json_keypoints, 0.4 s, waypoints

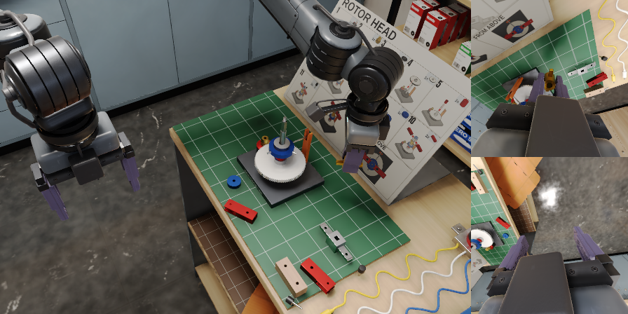R 313 -168 1127, 0 0 -100, 0 -100 0, 94. L 355 288 986, 1 0 -100, 79 -61 0, 23. Base. Camera 728 -167 1619, -58 31 -75, 48 88 0
{"right": {"points": [313.2, -168.3, 1247.0, 313.1, -111.3, 1127.0, 313.0, -225.3, 1127.0]}, "left": {"points": [354.5, 287.8, 1106.4, 372.1, 275.2, 986.5, 338.2, 301.3, 986.4]}, "base": [0.0, 0.0, 0.000]}

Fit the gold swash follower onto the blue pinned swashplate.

{"right": {"points": [313.1, -168.1, 1247.0, 313.1, -111.1, 1127.0, 313.1, -225.1, 1127.0]}, "left": {"points": [302.3, 255.4, 1173.3, 307.4, 246.1, 1053.4, 298.5, 263.9, 1053.3]}, "base": [-0.2, -0.3, 0.000]}
